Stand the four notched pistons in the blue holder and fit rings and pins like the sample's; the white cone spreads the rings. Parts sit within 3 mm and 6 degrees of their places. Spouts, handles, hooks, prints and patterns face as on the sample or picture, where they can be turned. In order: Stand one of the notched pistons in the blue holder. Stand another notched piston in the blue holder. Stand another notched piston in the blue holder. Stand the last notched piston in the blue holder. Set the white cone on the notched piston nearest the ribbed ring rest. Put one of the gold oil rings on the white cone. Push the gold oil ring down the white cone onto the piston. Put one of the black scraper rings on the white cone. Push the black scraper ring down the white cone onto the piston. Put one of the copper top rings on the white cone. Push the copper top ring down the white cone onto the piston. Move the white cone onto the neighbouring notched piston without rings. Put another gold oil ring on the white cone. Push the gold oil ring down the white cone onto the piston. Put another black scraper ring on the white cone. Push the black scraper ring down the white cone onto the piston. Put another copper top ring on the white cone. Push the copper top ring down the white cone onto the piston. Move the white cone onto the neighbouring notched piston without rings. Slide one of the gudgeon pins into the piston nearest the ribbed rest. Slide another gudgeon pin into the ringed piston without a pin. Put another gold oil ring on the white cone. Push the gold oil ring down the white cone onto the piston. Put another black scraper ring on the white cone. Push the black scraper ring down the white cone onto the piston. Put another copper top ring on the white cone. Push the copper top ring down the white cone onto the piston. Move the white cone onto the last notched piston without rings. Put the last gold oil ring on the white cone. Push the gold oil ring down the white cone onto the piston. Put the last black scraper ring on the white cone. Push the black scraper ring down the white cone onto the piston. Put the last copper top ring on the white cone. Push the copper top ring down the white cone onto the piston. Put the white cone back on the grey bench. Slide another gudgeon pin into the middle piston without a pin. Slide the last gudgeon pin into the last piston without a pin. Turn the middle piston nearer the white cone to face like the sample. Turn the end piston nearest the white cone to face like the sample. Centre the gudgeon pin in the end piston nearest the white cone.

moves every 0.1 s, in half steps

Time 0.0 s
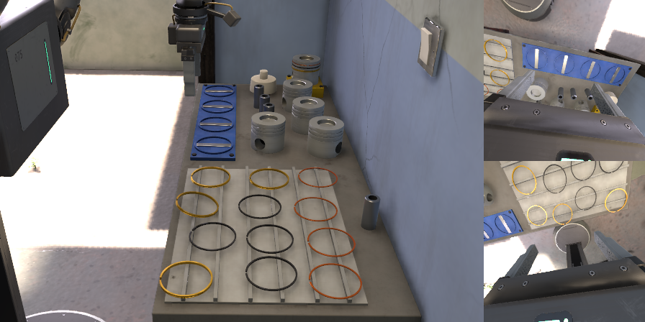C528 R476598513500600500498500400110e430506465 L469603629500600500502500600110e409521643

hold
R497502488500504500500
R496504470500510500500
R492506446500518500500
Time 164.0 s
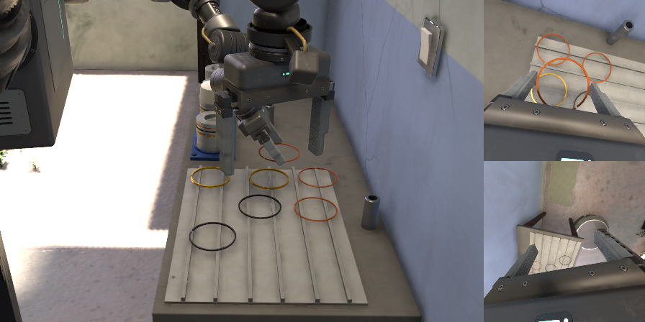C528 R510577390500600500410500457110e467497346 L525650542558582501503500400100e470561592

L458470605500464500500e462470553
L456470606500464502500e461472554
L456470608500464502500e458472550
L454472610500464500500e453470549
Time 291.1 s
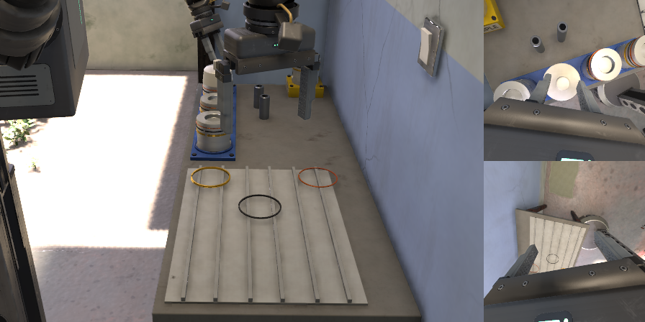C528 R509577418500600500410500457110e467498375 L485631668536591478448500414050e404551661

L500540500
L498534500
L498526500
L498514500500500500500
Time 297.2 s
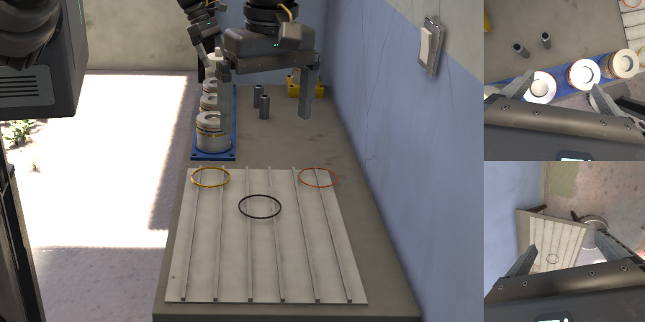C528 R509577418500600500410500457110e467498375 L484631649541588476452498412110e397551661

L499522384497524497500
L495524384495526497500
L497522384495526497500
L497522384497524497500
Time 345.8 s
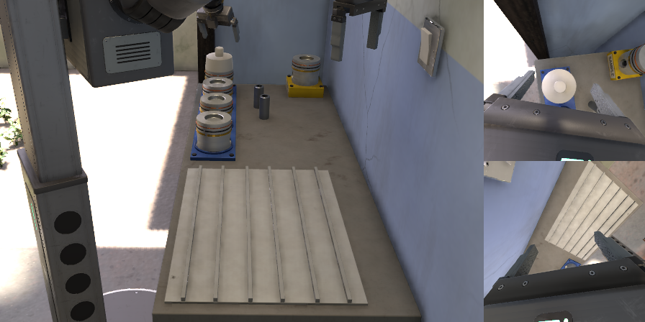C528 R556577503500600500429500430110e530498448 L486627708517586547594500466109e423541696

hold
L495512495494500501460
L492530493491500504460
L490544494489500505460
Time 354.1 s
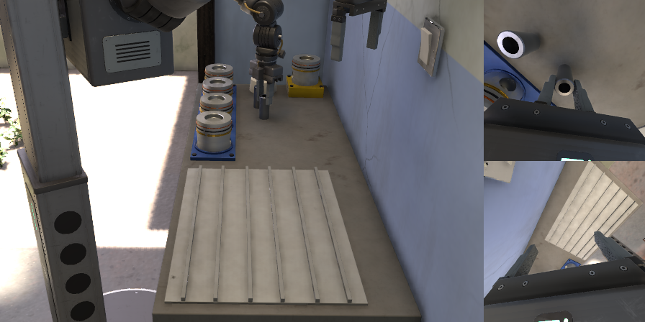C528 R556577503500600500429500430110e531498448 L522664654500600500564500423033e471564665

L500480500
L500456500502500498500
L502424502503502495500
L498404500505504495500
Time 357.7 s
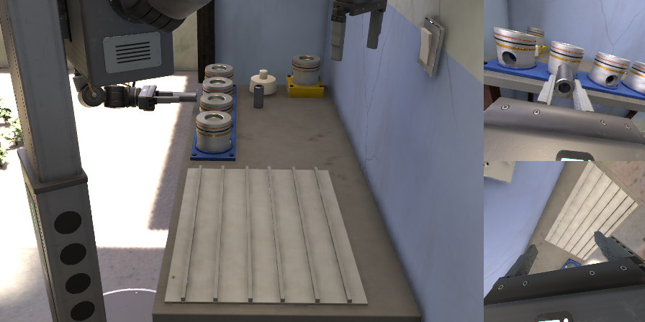C528 R556577503500600500429500430110e530498448 L452667669600499499499500400033e366608671

L506508501
hold
L500498500
L500500498500500498500
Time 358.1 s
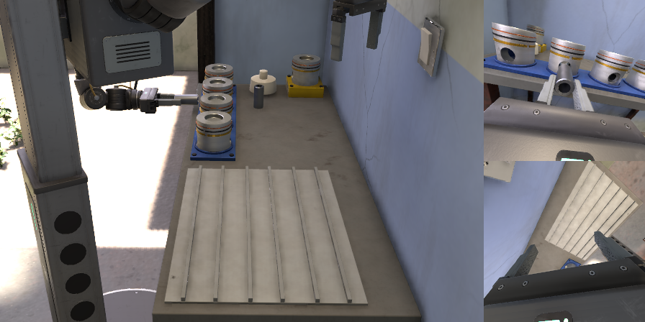C528 R556577503500600500429500430110e531498448 L453669669600499499499500400033e366610670

hold
L500498500
L502494500500500502500
L506492499501500504500
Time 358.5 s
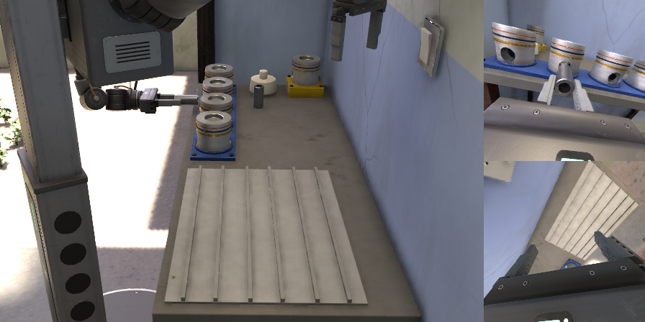C528 R556577503500600500429500430110e531498448 L453669669600499499499500400033e366609670

L512494499
L516498499
L520498498
L520498500
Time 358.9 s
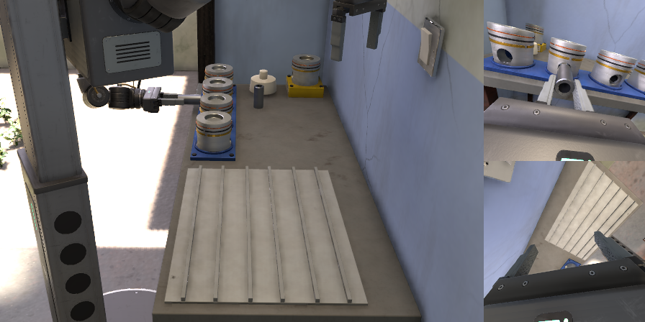C528 R556577503500600500429500430110e531498448 L456668669600500499499501400033e367609671

L520498500
L520498500
L522498499
L529498500
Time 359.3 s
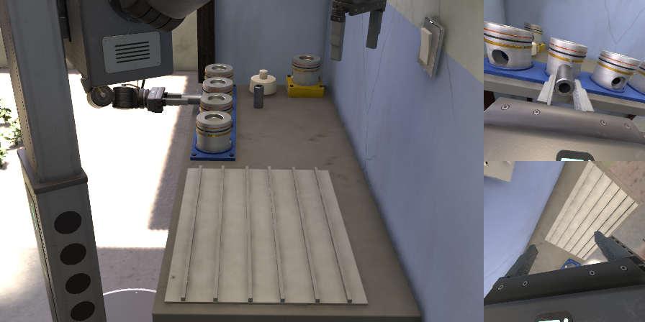C528 R556577503500600500429500430110e531498448 L459668669600501499499500400033e369609671

L535498501500498500500
R508504498 L541498501
L535498501500500500500
hold
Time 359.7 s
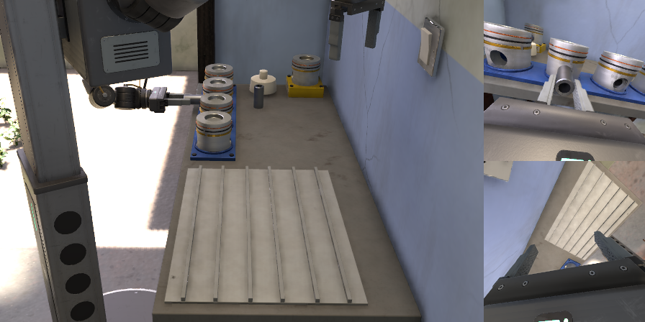C528 R555577503500600500429500430110e531498448 L461668669600500500500501400033e370609671

L529498500
hold
L531498501
L537498500
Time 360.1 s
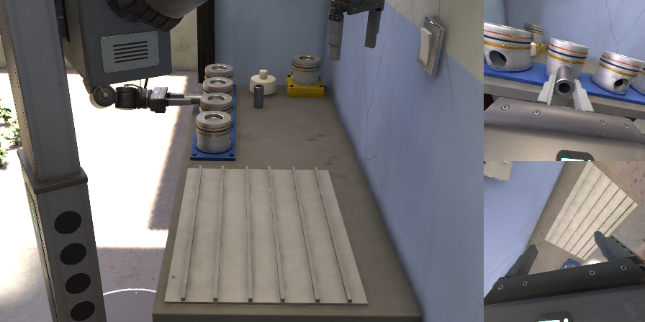C528 R555577503501600500429500430110e531498447 L462668669600500500500501400033e370610672

L543498501
R509504502 L545498500
L547498500
L547500500
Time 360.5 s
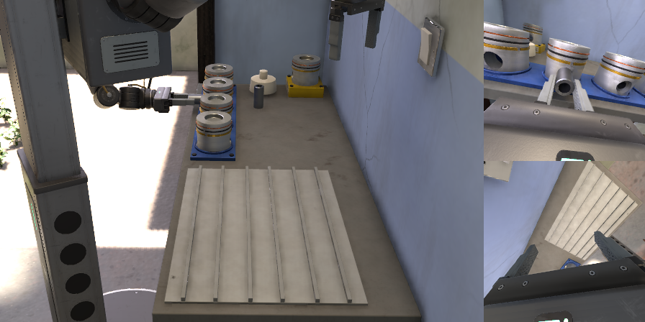C528 R555577503501600500429500430110e531498448 L465668669600500500500501400033e372610672

L547498500
L547498500
L549498500
L547500500
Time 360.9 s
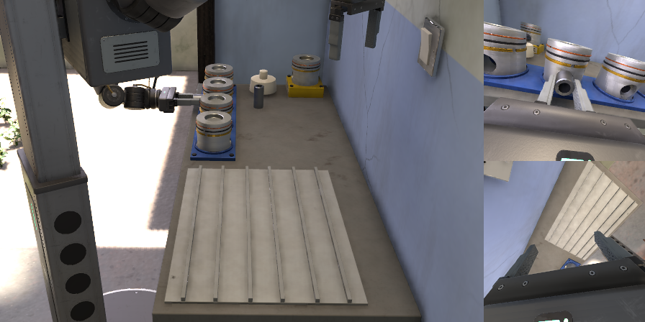C528 R555577503501600500429500430110e531498448 L469668669600500499499501400033e374611672

L543500501
L537500500
hold
hold
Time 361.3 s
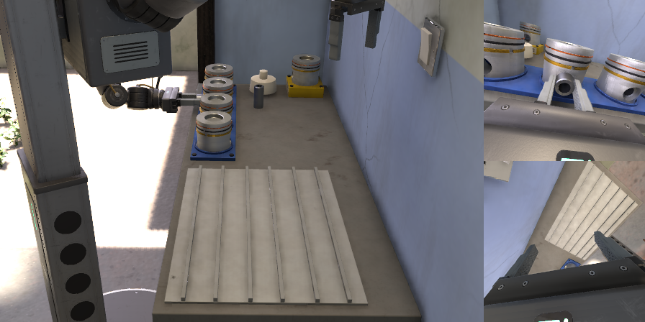C528 R555577503501600500429500430110e531498448 L471668669600500499499501400033e375611672

L521500502
L513500501
L509498502
L504500501500498502510
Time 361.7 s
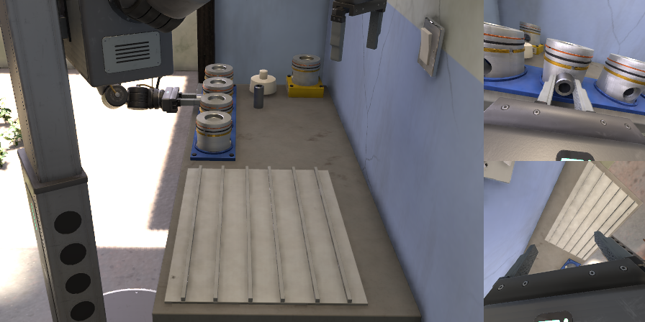C528 R556577503500600500429500430110e531498447 L471668669600500499499501400033e375611672

L504500501500498502508
R500500502 L502500502
hold
L496502501
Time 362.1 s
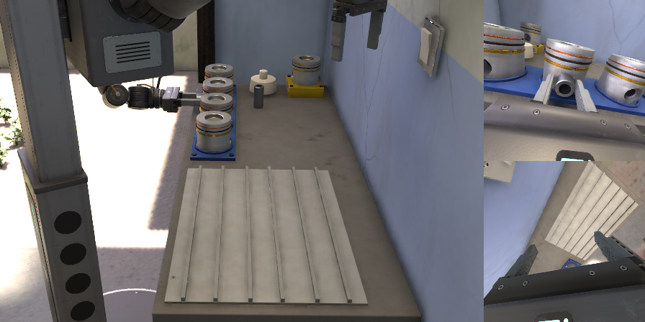C528 R556577503500600500429500430110e531498448 L472668669600501500500501400041e375611672

L490500500
L482500500
L479500498
R500500498 L485500497
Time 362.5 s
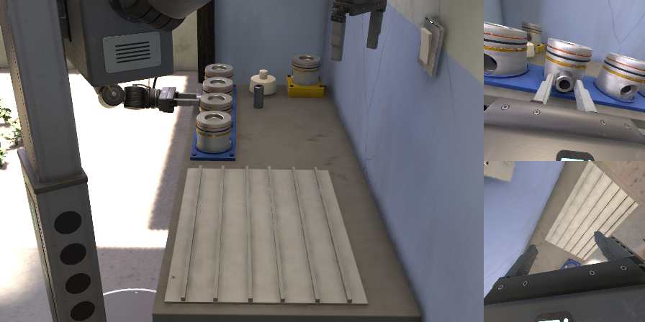C528 R556577503500600500429500430110e531498448 L468668669600501500500501400041e373610672

L492500500
hold
hold
L500500500500500500477
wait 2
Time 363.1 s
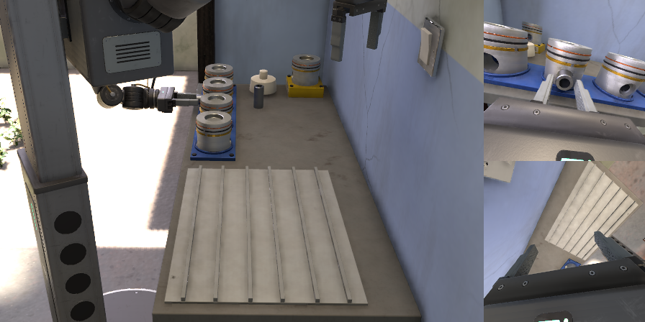C528 R556577503500600500429500430110e531498448 L467668669600501500500501400041e373610672

hold
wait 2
L502500500
L508500500
L514500499
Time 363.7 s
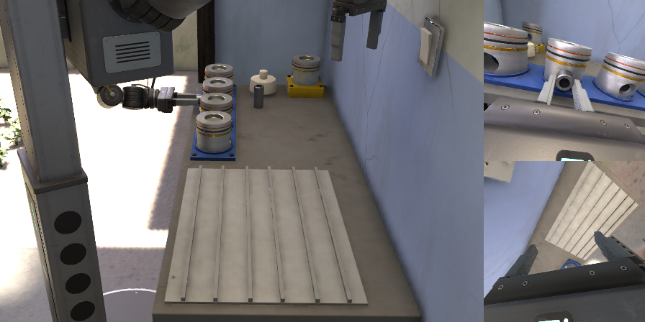C528 R556577503500600500429500430110e531498448 L467668669600501500500501400033e373610672

L522500499
L529500500
L535500501
R508504498 L543500501
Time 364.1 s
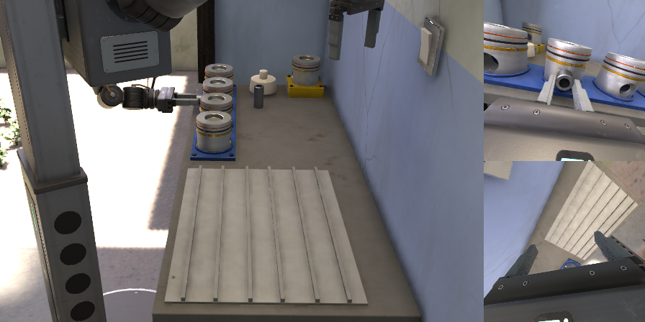C528 R555577503501600500429500430110e531498448 L467668669600501500500501400033e373611672

R508504498 L547498500
L545498500
L539500500
hold
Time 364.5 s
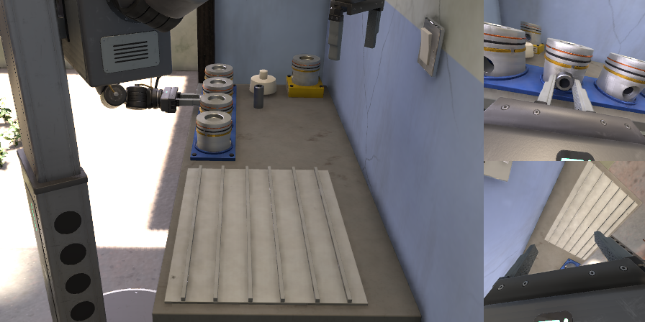C528 R555577503501600500429500430110e531498447 L470668669600501500500501400033e375611672

hold
hold
L537500500
L541500499
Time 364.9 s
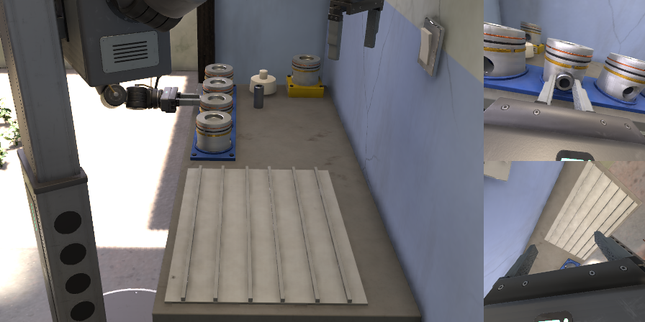C528 R555576503501600500429500430110e531498447 L470668669600501500500501400033e375611672

R511504502
L539500502
R513506503
hold
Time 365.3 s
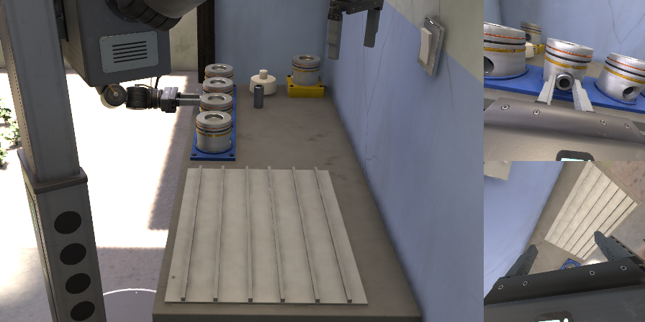C528 R555576503501600500429500430110e531498448 L470668669600501500500501400033e375611672

L541500501
L545500500
L549500500
hold
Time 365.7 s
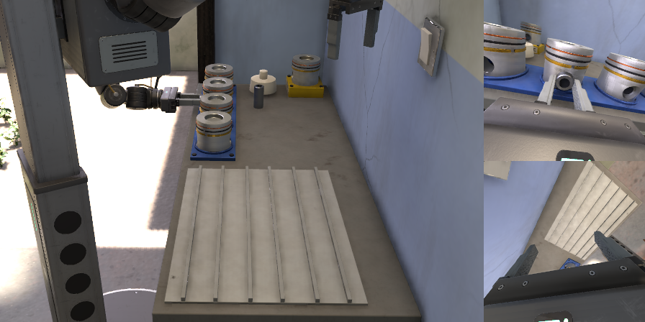C528 R554576503501600500429501430110e531498448 L470668669600501500500501400033e375611672

hold
hold
R514508499 L549498500
L551496501
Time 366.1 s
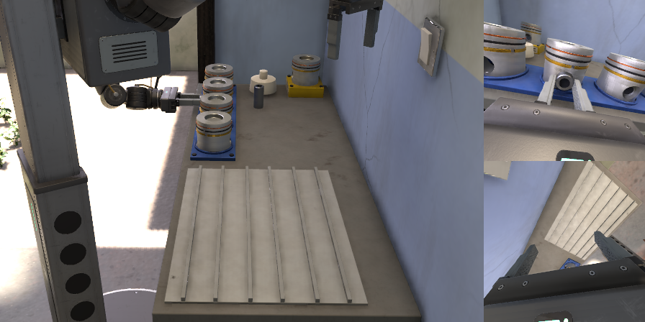C528 R554576503501600500429501430110e531498448 L470668669600501500500501400033e375611672

hold
hold
R511504502 L535498501
hold
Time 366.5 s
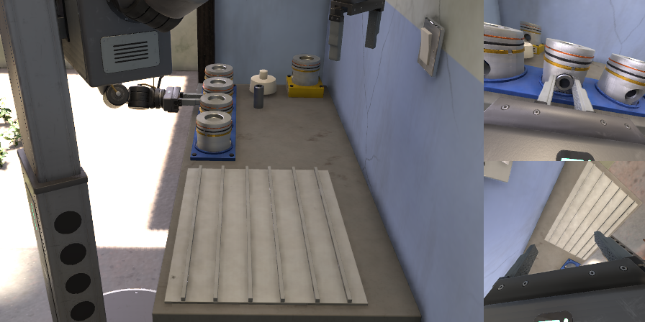C528 R555577503501600500429500430110e531498448 L472668669600501500500501400033e376611672

L533498501
L527498500
L516498500
L511498502
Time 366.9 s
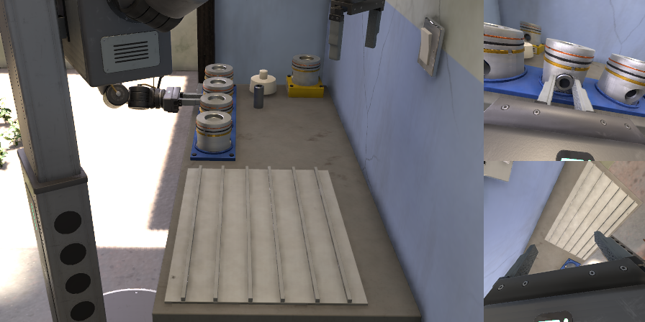C528 R555577503500600500429500430110e531498447 L472668669600501500500501400033e375611672

L504498501498500500510
L502498502498500500508
R500500502
L502498502500500500500
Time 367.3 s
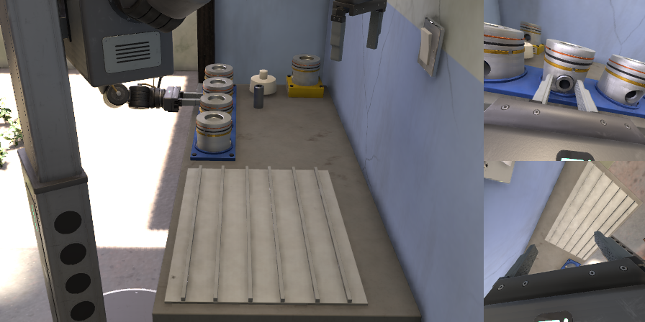C528 R556577503500600500429500430110e530498447 L472668669600501500500500400043e375611672

L500500500
L492500502
L484500501500500498500
L480500500
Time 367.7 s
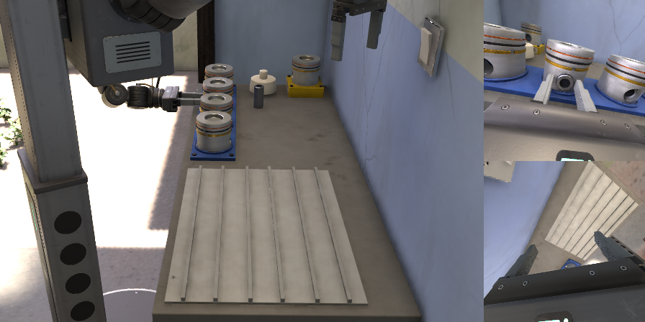C528 R556577503500600500429500430110e531498448 L471668669600500500500501400041e374611672

L483502498
R500500498
hold
L500500500500500500460
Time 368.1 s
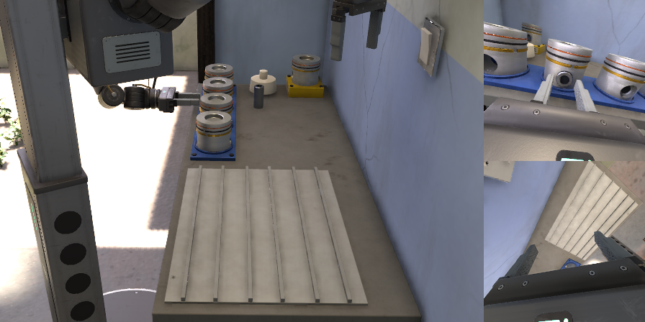C528 R556577503500600500429500430110e531498448 L468668669600500500500500400041e373611672

hold
hold
hold
hold
